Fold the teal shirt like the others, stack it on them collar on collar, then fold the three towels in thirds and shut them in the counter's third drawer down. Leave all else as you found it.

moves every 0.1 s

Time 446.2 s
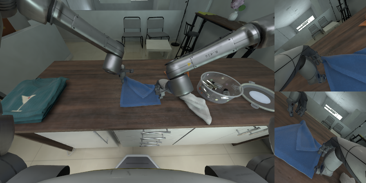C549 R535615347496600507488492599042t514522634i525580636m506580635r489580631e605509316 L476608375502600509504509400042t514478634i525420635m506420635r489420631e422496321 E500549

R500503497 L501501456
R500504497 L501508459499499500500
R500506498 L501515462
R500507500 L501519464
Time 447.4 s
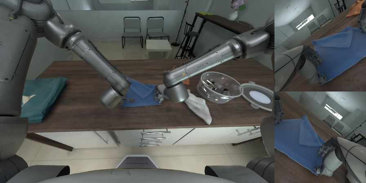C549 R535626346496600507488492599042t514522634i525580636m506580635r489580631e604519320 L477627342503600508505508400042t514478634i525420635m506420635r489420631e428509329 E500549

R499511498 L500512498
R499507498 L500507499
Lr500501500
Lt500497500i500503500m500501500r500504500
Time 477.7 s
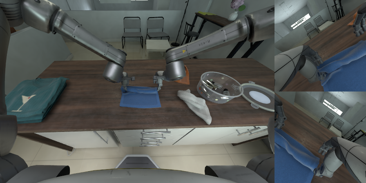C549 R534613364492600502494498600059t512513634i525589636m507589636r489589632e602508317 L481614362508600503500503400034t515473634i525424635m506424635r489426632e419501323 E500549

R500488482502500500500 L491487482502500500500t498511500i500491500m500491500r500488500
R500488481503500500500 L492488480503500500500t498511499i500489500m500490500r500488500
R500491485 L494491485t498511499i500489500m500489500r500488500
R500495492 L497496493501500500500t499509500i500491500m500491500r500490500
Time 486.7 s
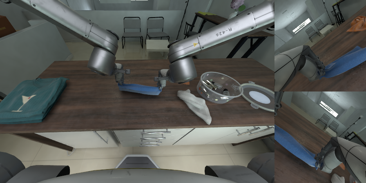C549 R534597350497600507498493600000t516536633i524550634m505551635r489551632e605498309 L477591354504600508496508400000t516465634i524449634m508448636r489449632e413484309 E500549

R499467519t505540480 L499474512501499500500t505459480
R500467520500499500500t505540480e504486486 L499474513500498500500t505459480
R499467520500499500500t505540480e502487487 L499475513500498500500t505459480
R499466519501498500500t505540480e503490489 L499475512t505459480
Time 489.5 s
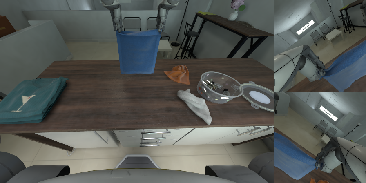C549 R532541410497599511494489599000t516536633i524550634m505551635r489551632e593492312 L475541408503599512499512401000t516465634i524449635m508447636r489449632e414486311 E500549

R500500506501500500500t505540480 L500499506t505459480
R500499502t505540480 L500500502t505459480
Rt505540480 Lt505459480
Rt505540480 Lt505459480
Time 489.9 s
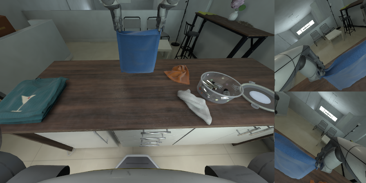C549 R532541411497599512494488599000t516536633i524550634m505551635r489551632e592493313 L475541409503599512499512401000t516465634i524449635m508447636r489449632e415487312 E500549

Rt505540480 Lt505459480
Rt505540480 Lt505459480
Rt505540480 Lt505459480
Rt505540480 Lt505459480
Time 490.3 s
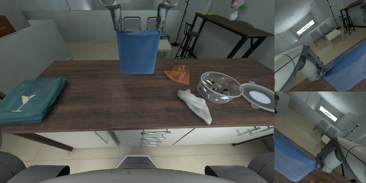C549 R532541411497599512494488599000t516536633i524550634m505551635r489551632e592493313 L475541410503599512499512401000t516465634i524449635m508447636r489449632e415487312 E500549

Rt505540480 Lt505459480
Rt505540480 Lt505459480
Rt505540480 Lt505459480
Rt505540480 Lt505459480
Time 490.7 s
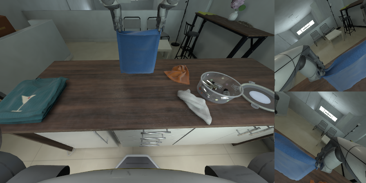C549 R532541411497599512494488599000t516536633i524550634m505551635r489551632e592493313 L475541409503599512499512401000t516465634i524449635m508447636r489449632e415487312 E500549

Rt505540480 Lt505459480
Rt505540480 Lt505459480
Rt505540480 Lt505459480
R500500498t505540480 L500500498t505459480
R500505497t505540480 L500505497t505459480
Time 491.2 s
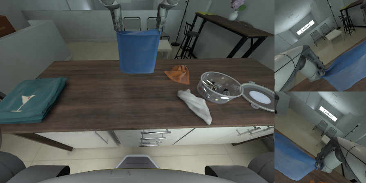C549 R532541411497599512494488599000t516536633i524550634m505551635r489551632e592493313 L475541409503599512499512401000t516465634i524449635m508447636r489449632e415487312 E500549

R500510496t505540480 L500510496t505459480
R500513495t505540480 L500512496t505459480
R500512494t505540480 L500512494t505459480e501502502
R500511489t505540480 L500511489t505459480e500498499
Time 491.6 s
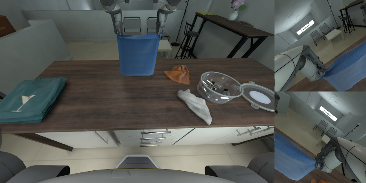C549 R532545410497599512494488599000t516536633i524550634m505551635r489551632e594494313 L475545408503599512499512401000t516465634i524449635m508447636r489449632e414487312 E500549

R501509483t505540480 L500509483t505459480
R501508480499500500500t505540480 L500507480t505459480
R500507480t505540480 L500507480499500500500t505459480
R500507482t505540480 L500509481t505459480
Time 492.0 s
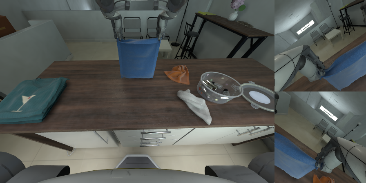C549 R533550404497599511494489599000t516536633i524550634m505551635r489551632e597492310 L475550402503599512499512401000t516465634i524449635m508447636r489449632e412485309 E500549

R500509482t505540480 L501510481t505459480
R500514479499500500500t505540480 L501513479t505459480
R501517476t505540480 L501517477t505459480
R501518475t505540480e505498495 L500518475499500500500t505459480
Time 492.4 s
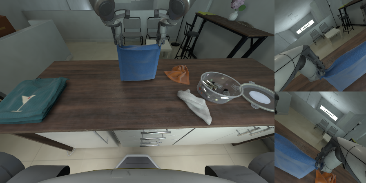C549 R533555396497599511494489599000t516536633i524550634m505551635r489551632e601491307 L475555394503599512499512401000t516465634i524449635m508447636r489449632e410483306 E500549

R501518475499500500500t505540480e504498495 L500518475t505459480
R500518475t505540480 L500519475t505459480e502496497
R500520475t505540480 L501520476t505459480
R501521475499500500500t505540480 L501521476499500500500t505459480
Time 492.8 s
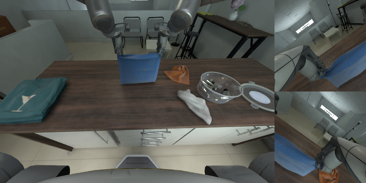C549 R533563386496599510494489599000t516536633i524550634m505551635r489551632e603490304 L476564384503599511499511401000t516465634i524449635m508447636r489449632e410480304 E500549

R501523476t505540480 L501523475t505459480
R501524476t505540480 L501524475t505459480
R500524475499500499500t505540480 L500524476499500500500t505459480
R500523475t505540480 L500524476t505459480
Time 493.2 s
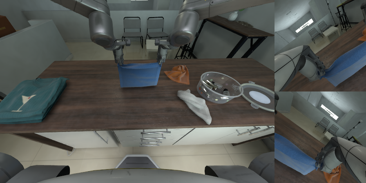C549 R534575375497599510494490599000t516536633i524550634m505551635r489551632e605491304 L476575373504599510499510401000t516465634i524449635m508447636r489449632e411480304 E500549

R500523476499500500500t505540480 L500524475t505459480e508502505
R501524475t505540480 L501524475499500501500t505459480e510502506
R501524475499499500500t505540480e498504505 L501523475t505459480e508505508
R501524476t505540480 L501523476499500500500t505459480e507507510
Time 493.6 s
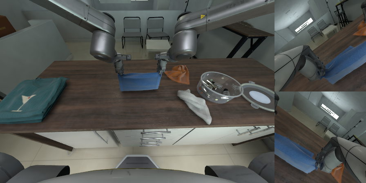C549 R534585365496600509494491599000t516536633i524550634m505551635r489551632e606492304 L476585363503600509499509400000t516465634i524449635m508447636r489449632e413481307 E500549

R500524476499500499500t505540480 L500524476499500500500t505459480
R500524475t505540480 L500524475t505459480
R500523475499500500500t505540480 L500524475t505459480
R501522475t505540480 L501523476t505459480
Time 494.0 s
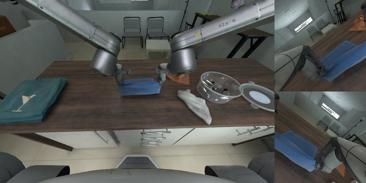C549 R534595356497600508494492599000t516536633i524550634m505551635r489551632e606496307 L476594354503600508499508400000t516465634i524449635m508447636r489449632e416485311 E500549

R501521477t505540480 L501521478t505459480
R500513486t505540480 L500513486t505459480
Rt505540480 Lt505459480
Rt505540480 Lt505459480
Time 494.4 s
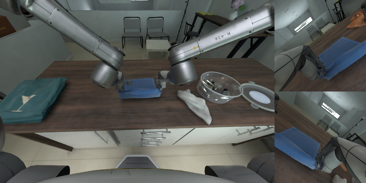C549 R534602349496600508494492600000t516536633i524550634m505551635r489551632e605499310 L477602347503600508499508400000t516465634i524449635m508447636r489449632e418488315 E500549

Rt505540480 Lt505459480
Rt505540480 Lt505459480
Rt505540480 Lt505459480
Rt505540480 Lt505459480
Rt505540480 Lt505459480
Rt505540480 Lt505459480
Rt505540480 L500499498t505459480
Rt505540480 Lt505459480
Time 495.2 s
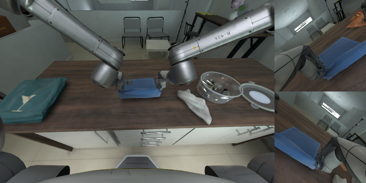C549 R534602349497600507494493600000t516536633i524550634m505551635r489551632e605499310 L477602347503600508499508400000t516465634i524449635m508447636r489449632e418488315 E500549

Rt505540480 Lt505459480
Rt505540480 Lt505459480
Rt505540480 Lt505459480
R500504495t505540480 L500505493500499500500t505459480
R500509490500499500500t505540480 L500513486t505459480
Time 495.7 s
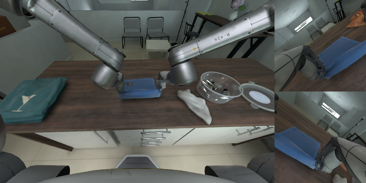C549 R535603348496600507494493600000t516536633i524550634m505551635r489551632e605499310 L477603346503600508500508400000t516465634i524449635m508447636r489449632e419489315 E500549

R500512487500498500500t505540480 L500517481500498500500t505459480e512513513
R500512487501498500500t505540480 L501518480t505459480e514514513
R501513486501498500500t505540480 L501518480500498500500t505459480e514516514
R501512487500498500500t505540480 L500517481500498500500t505459480
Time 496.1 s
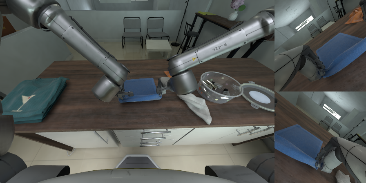C549 R535608343496600508491492599000t516536633i524550634m505551635r489551632e605503313 L477611338503600508503508400000t516465634i524449635m508447636r489449632e424494321 E500549

R499509497t505540480 L500512492t505459480
R498506510498499499500t505540480 L499507506499500500500t505459480
R498503518498500499500t505540480e494499503 L498503515498500500500t505459480
R497502519498500500500t505540480e494499503 L498502516498500500500t505459480
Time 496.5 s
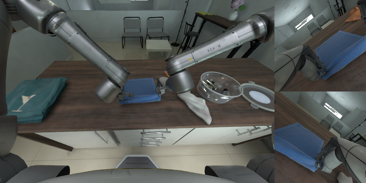C549 R534611347497600505490494599000t516536633i524550634m505551635r489551632e604505314 L477614341503600506504506400000t516465634i524449634m508447636r489449632e425498323 E500549

R497506518498500500500t505540480e495502505 L498504515498500500500t505459480
R498510517498500500500t505540480 L498508513498500500500t505459480
R499513516498500500500t505540480 L498510513498500500500t505459480
R498513516t505540480 L498510513498500500500t505459480
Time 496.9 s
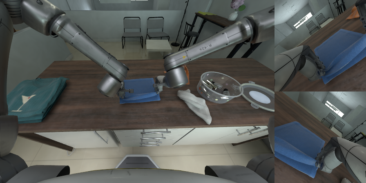C549 R534616355497600502490498599000t516536633i524550634m505551635r489551632e602507317 L476618347503600503504503400000t516465634i524450634m508448636r489449632e423500323 E500549

R498514513499500500500t505540480 L498511511t505459480
R499515510499500500500t505540480 L498512509499500499500t505459480
R499517508499500500500t505540480 L498513507t505459480
R499516507499500500500t505540480 L498513507499500500500t505459480
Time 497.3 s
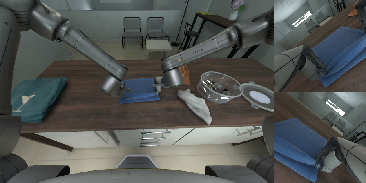C549 R533623360497600500490500599000t516536633i524550634m505551635r489551632e600512320 L476623351503600501504501400000t516465634i524450634m508448636r489449632e422504325 E500549

R499511505t505540480 L499509504t505459480
R500504501t505540480 Lt505459480
Rt505540480 Lt505459480
Rt505540480 Lt505459480
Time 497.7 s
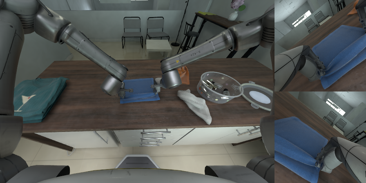C549 R533625360497600500490500600000t516536633i524550634m505551635r489551632e599514322 L476625352503600501504500400000t516465634i524450634m508448636r489449632e422506326 E500549

Rt505540480 Lt505459480
Rt505540480 Lt505459480
R500500500t505540480 Lt505459480
R500500500t505540480 Lt505459480
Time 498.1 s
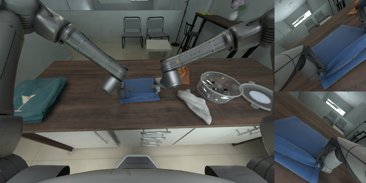C549 R533625361497600500490500600000t516536633i524550634m505551635r489551632e599514322 L476625352503600501504500400000t516465634i524450634m508448636r489449632e422506326 E500549

R500500500t505540480 Lt505459480
Rt505540480 Lt505459480
Rt505540480 Lt505459480
Rt505540480 Lt505459480
R500499499t505538482i494481490m500490494r500502500 Lt505461482i494519490m498512493r500499500
R500498499t502523491i499497497m501503498r500509501 L500499498t502477491i499504497m499499497r499490501
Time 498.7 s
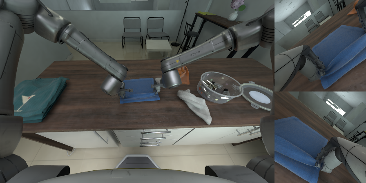C549 R533625361497600500490500600000t516536633i525550634m505551635r489552632e599515322 L476625352503600501504500400000t516465634i525450634m504448636r489448632e422506326 E500549

R500497499t499499499i501517501m501515500r500520501 L500498498t499500499i501483501m501483500r500482501
Rt498487501i500528502m502526501r500522500 L500497499t498512500i500473501m501479500r500477500e502498500
R499497499t497482501i500522500m501524500 L500497499t497517501i499474500m501478499r500485499e502498500
R499497499t498486501i499516499m500515500r500510499 L500496499m500487499r500490499e501497499
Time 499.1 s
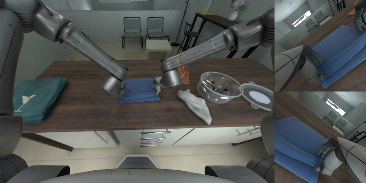C549 R533624361497600500490500600036t514524634i525576635m507577635r489575632e599514321 L476624352503600501504500400037t514476634i525423635m506423635r489425631e423505326 E500549

R499495499t499496500i500505499m500505500 L500495499t499505501i500496500m501495500r500495500e500497498
R500491500m500500501 L499492500t500500501e499494497
R500488501501500500500i500499501 L499489500501500500500
R499487501m500499500 L499487501t500499500
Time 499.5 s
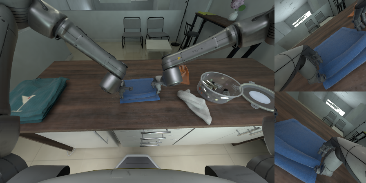C549 R533621361497600500490500600041t514523634i525579635m507579636r489579631e599512320 L476621352503600501504501400041t514478635i525421635m507421635r489421632e422502325 E500549

R499487501501500500500 L500487501501500500500
R500487501501500500500 L500487502501500500500
R500487501501500500500e497492497 L500487501501500500500
R499487501501500500500 L500487501501500500500
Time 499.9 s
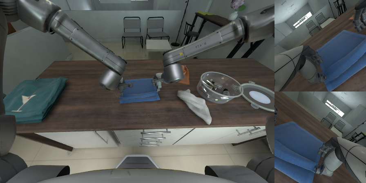C549 R533616362497600502490498599040t514523634i525579636m507579635r489579631e600508318 L476615353503600503504502400040t514477634i525421635m507421635r489421632e421498322 E500549

R499489501501500500500 L499490500501500500500
L499494500
R500498499
hold
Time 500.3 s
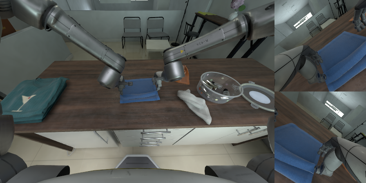C549 R533614363497600502490497599040t514523634i525579636m507579635r489579631e600506317 L476613354503600503504503400040t514477634i525421635m507421635r489421632e421497321 E500549

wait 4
R499499498
hold
hold
R498502495506499501500t500499500i500501500m500501500r500502500 L502502495506500499500i500499500m500499500r500499500
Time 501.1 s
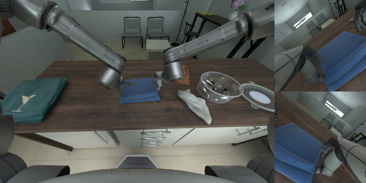C549 R533614363497600503490496599040t514523634i525579636m507579635r489579631e600506317 L476614354503600504504504400040t514477634i525421635m507421635r489421632e421497321 E500549

R495504492512499503500t499496500i500505500m500505500r500505500 L506504492512499499500t499504500i500496500m500496500r500495500
R494506490514499504500t499492500i500508500m500508500r500508500 L508505490515499499500t499507500i500493500m500492500r500492500
R494506491514499504500t498490500i500510500m500510500r500510500 L508506491515500499500t498510500i500490500m500490500r500490500
R494506491515499504500t498489500i500510500m500510500r500511500 L508506491515500498500t498511500i500489500m500489500r500489500
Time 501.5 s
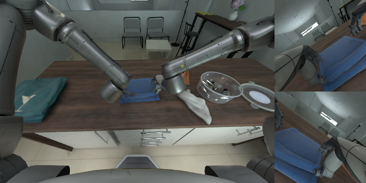C549 R530616360491597523489476597058t513514634i525588636m507588635r489589631e602514320 L479616351505597524504524403057t513486634i525412635m507412635r489412632e426504326 E500549

R494506491514499504500m500507500r500507500 L508507491514499498500e525525515
R495507494509499503500 L505508494509499499500
R498509498 L502509498504500500500t500502499
R499510500 L499510500
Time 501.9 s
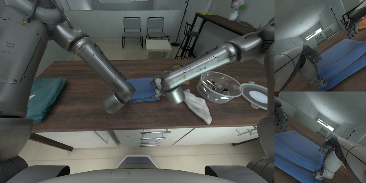C549 R528619359488594533489466593069t512508634i525593636m507593635r489594631e603523322 L480619350506594535506535406069t512492634i525407635m507406635r489406632e433512331 E500549

R499510501 L499511500
R500510501e496508504 L499510500
R500509502e495506504 L499509501
R500505504 L499505505
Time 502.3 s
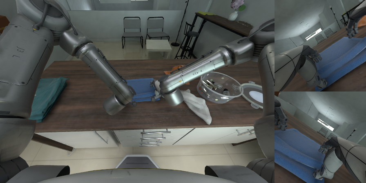C549 R529624360488594533489466593069t512508634i525593636m507593635r489594631e602526324 L480624351506594535505534406069t512492634i525407635m507406635r489406632e434516332 E500549

R499501507 L499501509
R499499509 L499499511
R499499509 L499499511
R500500509 L499499511
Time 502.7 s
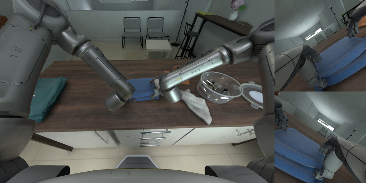C549 R528624363488594533489466593069t512508634i525593636m507593635r489594631e601526324 L480624355506594535505534406070t512492634i525407635m507406635r489406632e433516332 E500549

R500500509 L499499511
R500499509t500501500 L499499511
R499499509 L499499511
R499500509 L499500511
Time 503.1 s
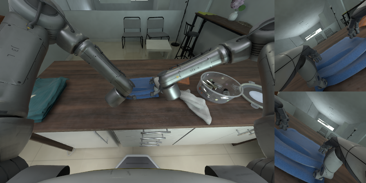C549 R528624368488594533489466593069t512508634i525593636m507593635r489594631e601525324 L480624361506594535505534406070t512492634i525407635m507406635r489406632e431515332 E500549

R499500509 L499500511
R499499509 L499499511
R499499509 L499499510
L499499506
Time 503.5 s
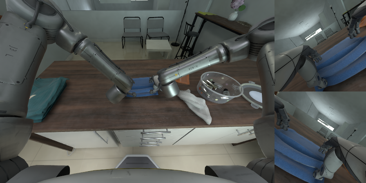C549 R528624372488594533489466593069t512508634i525593636m507593635r489594631e601525324 L480624366506594535505534406070t512492634i525407635m507406635r489406632e430515331 E500549

R500500501
hold
hold
hold
R500494499t501504500i500498500m500496500r500497500 L500495498t501495501i500504500m500504500r500503500
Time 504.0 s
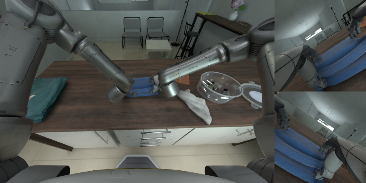C549 R528624372488594533489466593068t512509634i525593636m507593635r489594631e601525324 L480624366506594535505534406069t512492634i525407635m507406635r489406632e430515331 E500549

R500489498t501507500i500494500m500493500r500493500 L500489498t501492501i500507500m500507500r500506500
R499486497t502510500i500491500m500490500r500490500 L500486498t502489500i500510500m500510500r500509500
R500486498499500499500t502510500i500489500m500493500r500489500 L499486498499500500500t502490500i500510500m500510500r500511500
R501487502495501498500t501503500i500495500m500495500r500495500 L496488502495500501500t500491499i499506500m500503500r500507500e495482492
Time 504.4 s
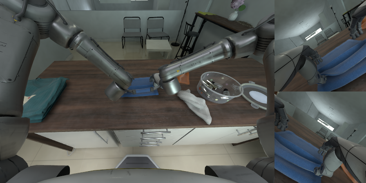C549 R529618372489594531489467594047t514520634i525582636m507583635r489582631e601521323 L480618365506594533505533406046t514480634i525418635m507418635r489417632e429510329 E500549

R503489506491501497500t500502500i500496500m500496500r500497500 L493489507491500501500t500502500i500501500m500501500r500501500e492477489
R503489509489501496500i500497500m500499500r500499500 L492489510488500501500t500501500i500501500m500502500r500501500e490478488
R503489509488501496500t501510498i499492498m500497499 L492489510487501501500t500497500i500503500r500503500
R503489508488501497500t500501500i500499500m500499500e483474497 L492489510487501502500t501481497i499511498m499505499r500507500
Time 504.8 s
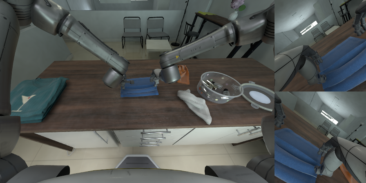C549 R531615375494599516489484598038t514524633i524576635m507580635r489581631e598511321 L476615369504599517504516401041t514478634i525421635m507420635r489420632e425501324 E500549

R503490507489502497500t500503500i500499500m500498500e483477498 L493490509489501502500t500499500i500501500m500501500r500501500
R502492505493501498500t499497501i500504500m500500501 L496493505493500501500i500497500
Ri500502500
L500499499
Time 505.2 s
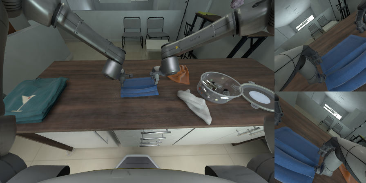C549 R531613376496600507490492599041t514522634i525579635m507580636r489581631e594505320 L475613371502600508504508400041t514478634i525421635m507421635r489420632e425496322 E500549

Lt500501500
R500500499499500500500 L500500500499500500500
R499503502493500499500 L498502503493500499500e493507502
R499505507487500498500 L497504507488499499500e486513504
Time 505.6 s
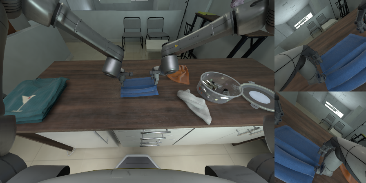C549 R531614377497600501490499599041t514522634i525580635m507580636r489581631e592505321 L475613372503600502504501400042t514478634i525420635m507421635r489420632e423497322 E500549

R498504511485499498500e492509508 L497505510485499499500e481519506
R497504512485499498500e504523509 L497505511484499499500e479525507
R499505511484499499500 L497506510483499498500
R500505510484499499500 L498505509484499498500
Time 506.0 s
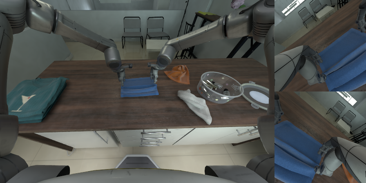C549 R531616381500598480489519598041t514522634i525580635m507580636r489581631e592511323 L474616375504598481506481402042t514478634i525420635m507421635r489420632e416505324 E500549

R499505509484499499500 L498505509484499499500
R498506507485499499500 L497506508485500499500
R498509504490499499500 L498509504490500498500
R499511500 L499511500
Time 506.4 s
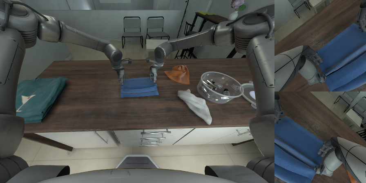C549 R530619383503592460489540591041t514522634i525580635m507580636r489581631e590521327 L474619378506592461506461408042t514478634i525420635m507421635r489420632e413516327 E500549

R500512497 L500512497
R501512497 L501512497
R501512498 L501512498
R500511499 L500512499
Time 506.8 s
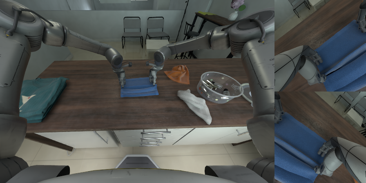C549 R531625383503592460488540591041t514522634i525580635m507580636r489581631e589525329 L474625377506592461506461408042t514478634i525420635m507421635r489420632e413520329 E500549

R499507504 L499507504
R499502509 L498502509
R498501511m500502500 L498500512
R498500513 L498500513m500498501
